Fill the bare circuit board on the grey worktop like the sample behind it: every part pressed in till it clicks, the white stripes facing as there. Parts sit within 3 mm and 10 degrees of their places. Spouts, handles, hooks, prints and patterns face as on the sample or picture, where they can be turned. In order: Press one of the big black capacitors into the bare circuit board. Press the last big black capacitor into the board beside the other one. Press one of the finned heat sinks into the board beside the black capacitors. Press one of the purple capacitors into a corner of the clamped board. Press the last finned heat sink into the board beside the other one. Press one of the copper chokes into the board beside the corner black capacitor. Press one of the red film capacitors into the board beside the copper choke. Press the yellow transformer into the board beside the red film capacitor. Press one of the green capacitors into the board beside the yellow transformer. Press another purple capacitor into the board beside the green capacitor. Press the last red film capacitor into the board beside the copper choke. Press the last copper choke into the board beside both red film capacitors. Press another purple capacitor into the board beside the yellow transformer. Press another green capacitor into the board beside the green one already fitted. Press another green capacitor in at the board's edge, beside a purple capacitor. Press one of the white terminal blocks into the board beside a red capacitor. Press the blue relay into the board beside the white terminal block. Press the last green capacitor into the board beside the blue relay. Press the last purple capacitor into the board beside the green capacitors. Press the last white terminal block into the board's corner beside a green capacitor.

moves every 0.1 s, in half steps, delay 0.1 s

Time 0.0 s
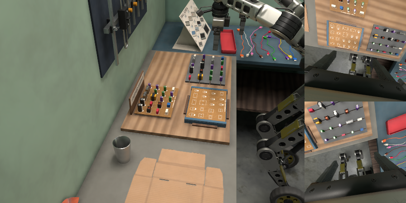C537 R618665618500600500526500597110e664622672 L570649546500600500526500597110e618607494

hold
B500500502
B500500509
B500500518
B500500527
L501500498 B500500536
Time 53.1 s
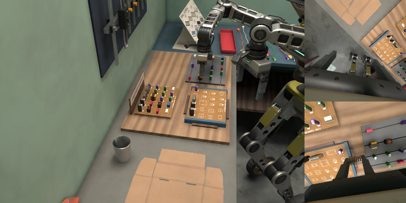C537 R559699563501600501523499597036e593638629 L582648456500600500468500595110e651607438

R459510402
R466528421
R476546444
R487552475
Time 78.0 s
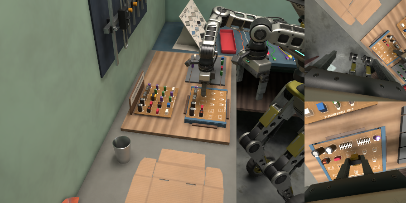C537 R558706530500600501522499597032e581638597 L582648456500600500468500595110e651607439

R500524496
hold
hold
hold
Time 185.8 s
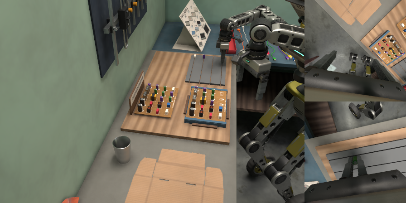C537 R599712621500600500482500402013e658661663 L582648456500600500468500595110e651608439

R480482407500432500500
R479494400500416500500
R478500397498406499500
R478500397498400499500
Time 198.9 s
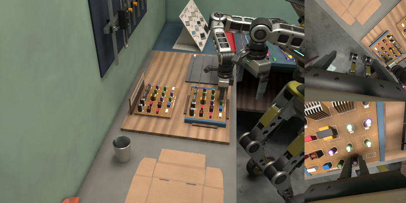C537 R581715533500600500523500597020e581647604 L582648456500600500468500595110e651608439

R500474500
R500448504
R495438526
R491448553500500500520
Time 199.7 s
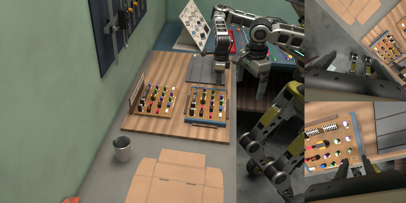C537 R577702555500600499523501597040e590644626 L582648456500600500468500595110e651608439

R481502607
R482500605
R483502608
R483500608
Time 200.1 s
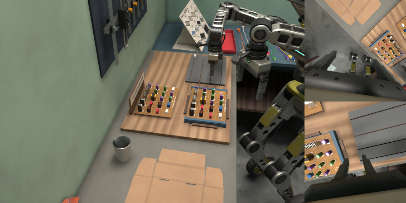C537 R573702577500600499523501597040e604647643 L582648456500600500468500595110e651607438

R481500607
R482500605
R482502605
R483500608
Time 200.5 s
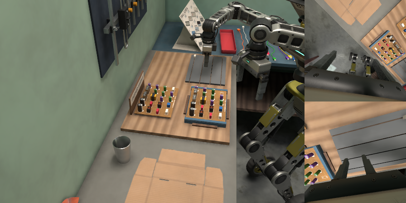C537 R570703597500600499523501597040e615650652 L582648456500600500468500595110e651607438

R483500608
R482500605
R482500605
R482502605
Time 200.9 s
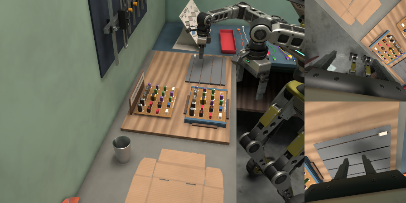C537 R566702620500600499523501597040e626653658 L582648456500600500468500595110e651607438

R484506606
R483510601
R486530581
R489548556502498501500
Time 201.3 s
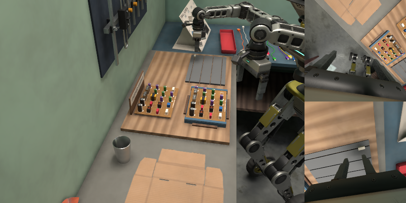C537 R563704642500600499523501597040e632654660 L582648456500600500468500595110e651607438

R495552528e501506498
R499542508e501506498
R500524500e499504497
Re501500498
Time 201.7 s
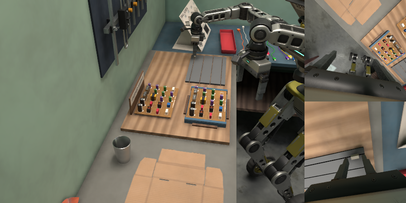C537 R562714647500600500522500598040e633655660 L582648456500600500468500595110e651608439

hold
hold
R501512498
R501524498
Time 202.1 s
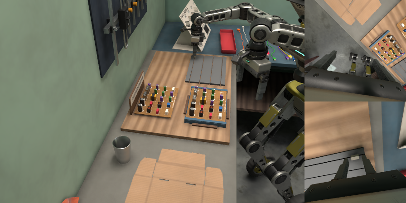C537 R562714647500600500522500597040e633655660 L582648456500600500468500595110e651607438

R501524498
R500518500
R500510500
hold
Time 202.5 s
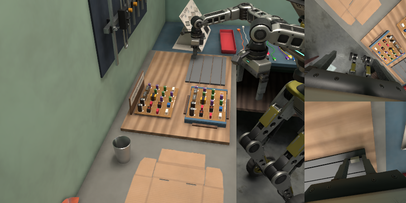C537 R562719647500600500522500597040e632655660 L582648456500600500468500595110e651607438

hold
R500500500500500500460
hold
hold
hold
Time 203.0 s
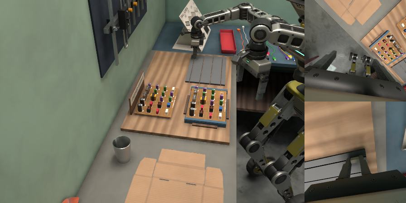C537 R562719647500600500522500597025e632655660 L582648456500600500468500595110e651607438

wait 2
R500476494
R503454484
R508450456
R515464428
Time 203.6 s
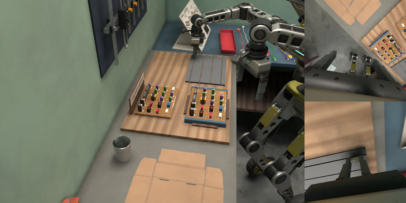C537 R562714645500600500522500598025e633655660 L582648456500600500468500595110e651607438

R520482406
R522494396
R523500395
R523500395
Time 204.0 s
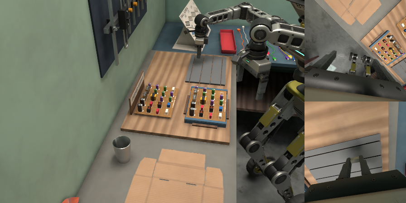C537 R566710627500600500522500598025e630654659 L582648456500600500468500595110e651607438

R523500395
R523500395
R523500395e444484472 Le500500500
R521500394
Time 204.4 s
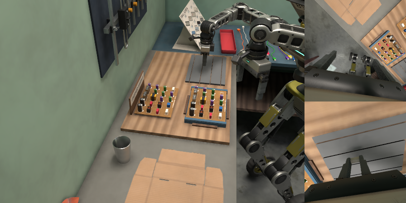C537 R571710605500600501522500597025e622653656 L582648456500600500468500595110e651607438

R520498396
R523502395
R523500395
R523500395e430480434
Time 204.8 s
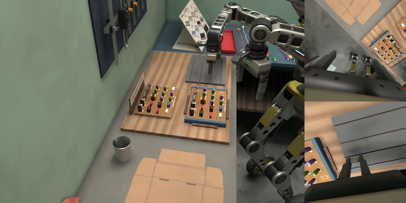C537 R575710582500600500522500597025e607649647 L582648456500600500468500595110e651607438

R523500395
R522500396
R520504400
R518508410
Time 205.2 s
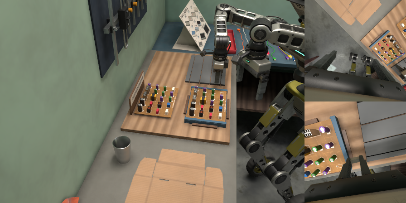C537 R581710557500600501522499597025e590645626 L582648456500600500468500595110e651607438

R515516435
R508520460
R503514484
hold
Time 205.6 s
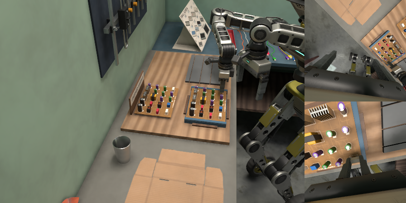C537 R583713546500600500522500597025e585646617 L582648456500600500468500595110e651607438

hold
hold
R500502500
R500504500e500494500
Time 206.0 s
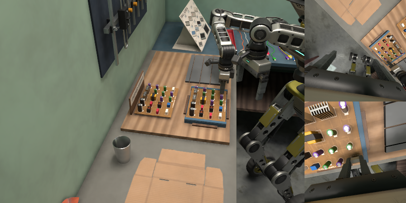C537 R584713545500600500522500597025e585647616 L582648456500600500468500595110e651607438

R500510500
R500516500
R500524500
R500526500
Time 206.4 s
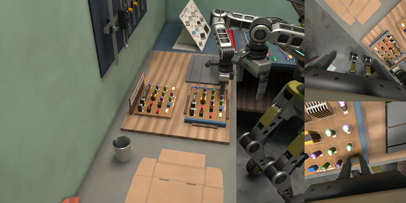C537 R584716545500600500522500597025e585647616 L582648456500600500468500595110e651607438

R499530502
R499534502
hold
hold
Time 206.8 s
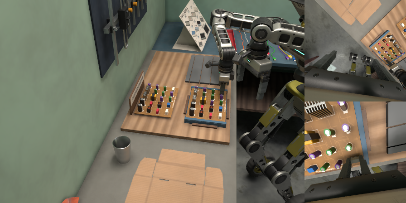C537 R584716545499600500522500597025e585647616 L583648456499600500468500595110e651607438

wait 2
R500520500
R500506500
R500504500
R500504500498500499510
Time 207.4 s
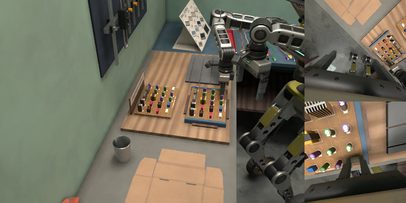C537 R584716545500600500522500598025e585647616 L582649456500600500468500595110e651608438

R500504500498500499507
hold
hold
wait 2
R500474500
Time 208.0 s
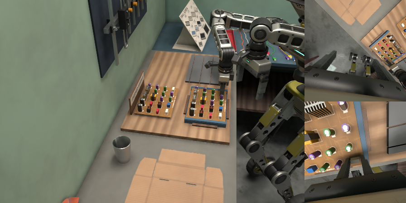C537 R584716545500600500522500598032e585648616 L582648456500600500468500595110e651607438

R500444500
R500416500
R500404500500500500540e509454504
R499396497500500500540e510448498
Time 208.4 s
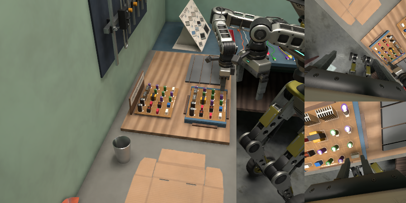C537 R584706545500600499522501598032e586643617 L582648456500600500468500595110e651607438

R499398491502500501540
R500406480503500499539
R500418465501500498500
R498446447
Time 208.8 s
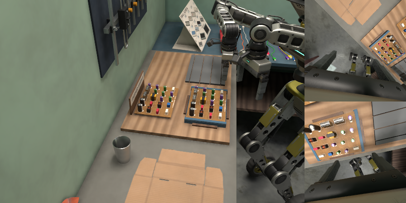C537 R584685543500600500522500598110e587633615 L582648456500600500468500595110e651607438

R499476436
R499494441
R500500454
R499502476
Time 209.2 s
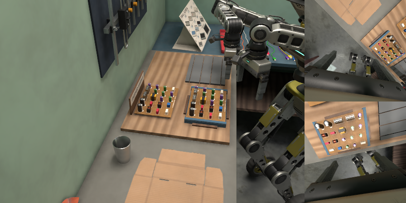C537 R583677531501600500522500598110e585629603 L582648456500600500468500595110e651607438

Re502492494
hold
hold
R500500500
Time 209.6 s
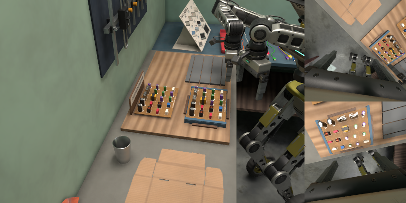C537 R583677528500600500522500598110e585628600 L582648456500600500468500595110e651608438

hold
hold
hold
hold
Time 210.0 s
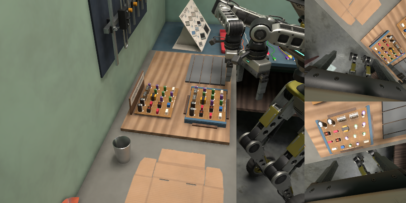C537 R583677528500600500522500598110e585628600 L582648456500600500468500595110e651607438

hold
hold
hold
hold
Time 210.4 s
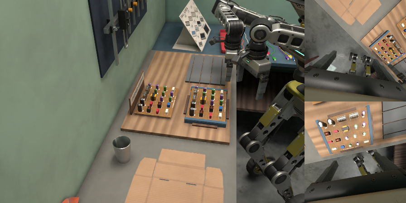C537 R583677528500600500522500598110e585628600 L582648456500600500468500595110e651607438

done
